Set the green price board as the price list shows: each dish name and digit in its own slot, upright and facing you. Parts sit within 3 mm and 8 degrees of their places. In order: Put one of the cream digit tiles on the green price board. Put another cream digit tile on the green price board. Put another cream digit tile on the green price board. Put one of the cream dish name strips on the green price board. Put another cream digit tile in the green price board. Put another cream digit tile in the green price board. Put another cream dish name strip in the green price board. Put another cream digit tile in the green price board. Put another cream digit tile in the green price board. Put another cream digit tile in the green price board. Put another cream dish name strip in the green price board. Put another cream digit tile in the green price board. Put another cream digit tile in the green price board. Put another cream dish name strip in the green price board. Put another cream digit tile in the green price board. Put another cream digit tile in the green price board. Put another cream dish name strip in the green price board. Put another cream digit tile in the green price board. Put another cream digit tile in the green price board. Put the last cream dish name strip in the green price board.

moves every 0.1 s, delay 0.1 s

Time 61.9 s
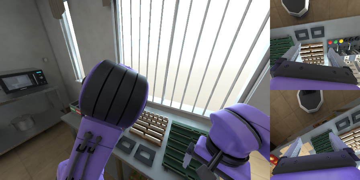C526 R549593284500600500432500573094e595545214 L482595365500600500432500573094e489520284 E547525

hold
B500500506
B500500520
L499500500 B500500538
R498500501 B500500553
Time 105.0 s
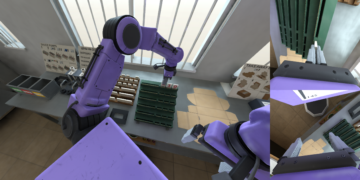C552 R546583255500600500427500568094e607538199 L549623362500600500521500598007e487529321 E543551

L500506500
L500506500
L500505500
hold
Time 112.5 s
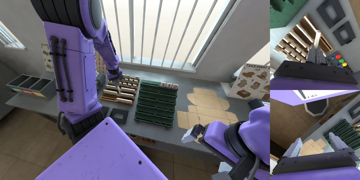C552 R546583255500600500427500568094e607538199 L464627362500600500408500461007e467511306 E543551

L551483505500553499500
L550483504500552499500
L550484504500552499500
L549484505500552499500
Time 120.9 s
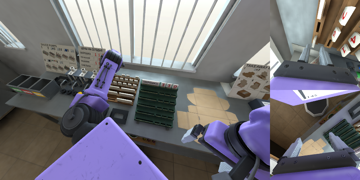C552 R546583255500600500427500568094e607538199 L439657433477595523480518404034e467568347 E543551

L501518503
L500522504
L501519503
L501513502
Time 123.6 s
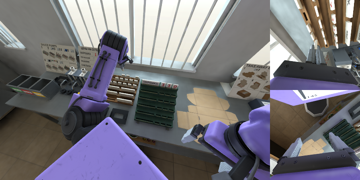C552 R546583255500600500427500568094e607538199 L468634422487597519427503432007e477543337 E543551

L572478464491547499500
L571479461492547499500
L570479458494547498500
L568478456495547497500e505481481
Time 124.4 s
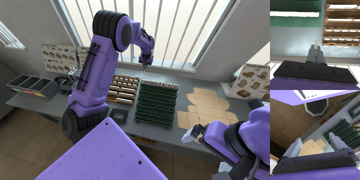C552 R546583255500600500427500568094e607538199 L519618392506600508410502544007e481526322 E543551

L559478445500547494500
L558479444501546493500
L557481443503546492500
L556487444504545492500
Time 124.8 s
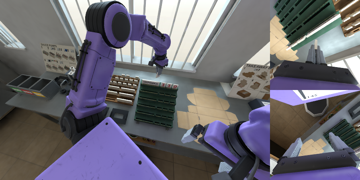C552 R546583255500600500427500568094e607538199 L539611375514599502445506583007e480521317 E543551

L551499448504542492500
L545513454504537493500
L534529466503527494500
L524540477502518495500
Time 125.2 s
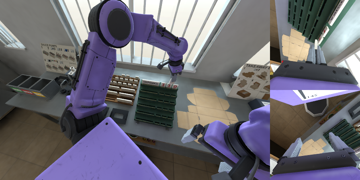C552 R546583255500600500427500568094e607538199 L561609353524597496503503600007e482522316 E543551

L513542487501510497500
L506537494
L501527498
L500517499
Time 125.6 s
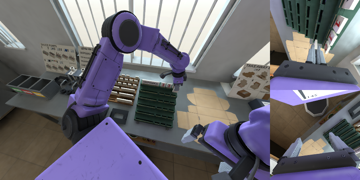C552 R546583255500600500427500568094e607538199 L567623347527596494520500598007e487528319 E543551

L500508499
hold
hold
hold
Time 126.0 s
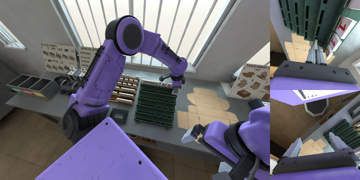C552 R546583255500600500427500568094e607538199 L567628347527596494520500598007e488529320 E543551

hold
L500502500
L500504500501501500500
L500506501
L500506500
L500506500
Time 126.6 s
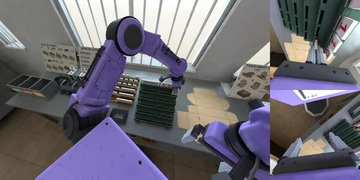C552 R546583255500600500427500568094e607538199 L567629347527596495521500598007e489530320 E543551

L500506500
L499506500
L499506500
L500507500
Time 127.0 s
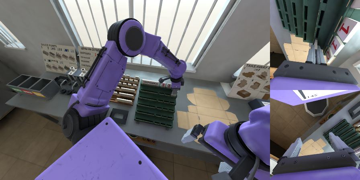C552 R546583255500600500427500568094e607538199 L567631347527596495521500598007e490531321 E543551

L500507500
L500505500
hold
hold
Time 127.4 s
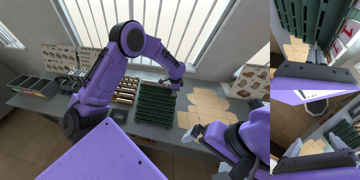C552 R546583255500600500427500568094e607538199 L567634347527596495521500598007e490532321 E543551

hold
L500500500500500500515
hold
hold
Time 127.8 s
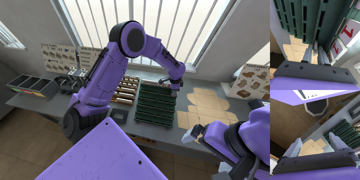C552 R546583255500600500427500568094e607538199 L567634347527596495521499598022e490532321 E543551

hold
L499497500
L499492500
L499481501500499500503
L499469501
L496459505498495501504
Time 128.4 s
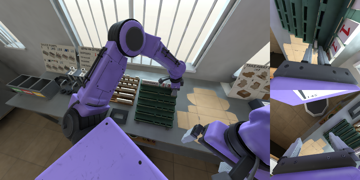C552 R546583255500600500427500568094e607538199 L567631347527596495521499598025e489531321 E543551

L491454513497489502500
L483460525495479503500
L475473537494469504500
L468491547492460505500
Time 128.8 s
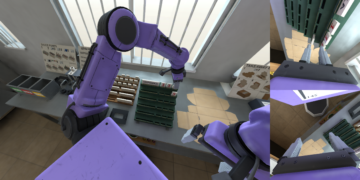C552 R546583255500600500427500568094e607538199 L564615352526596495508503600029e484524318 E543551

L463506554491454505500
L460517556491451505500
L458522556492450505500
L456524554493449505500
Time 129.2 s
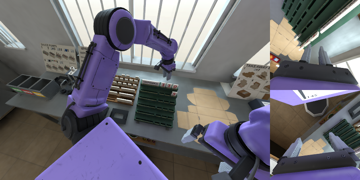C552 R546583255500600500427500568094e607538199 L551615370522597498453513587029e483526320 E543551

L454524551494449504500
L452524549495449504500
L450524547496449503500
L448525545496449503500
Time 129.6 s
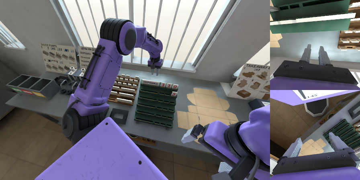C552 R546583255500600500427500568094e607538199 L534624390517599502409515538029e484532326 E543551

L446525543497449502500
L444525541497449502500
L442524538498449501500
L441524535499450500500
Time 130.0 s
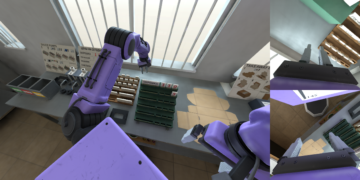C552 R546583255500600500427500568094e607538199 L514633406511599505405512473029e483540332 E543551

L441524532500451500500
L445524529500455500500
L451523526500460500500
L459522522501466499500
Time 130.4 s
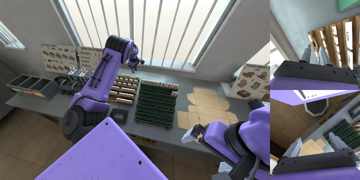C552 R546583255500600500427500568094e607538199 L492642418506599509439511421029e478549339 E543551

L466521517501472499500
L475521512501480500500
L485521508501487500500
L493519504
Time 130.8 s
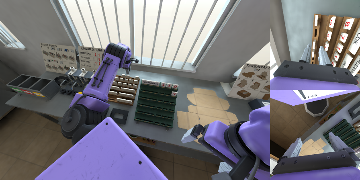C552 R546583255500600500427500568094e607538198 L480649424504599511471512405029e474559343 E543551

L497515502
L499510500
hold
hold
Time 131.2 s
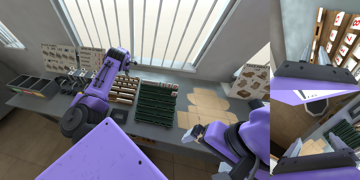C552 R546583255500600500427500568094e607538199 L476656426503599512479512403029e473564345 E543551

hold
L500500500500499500500
hold
hold
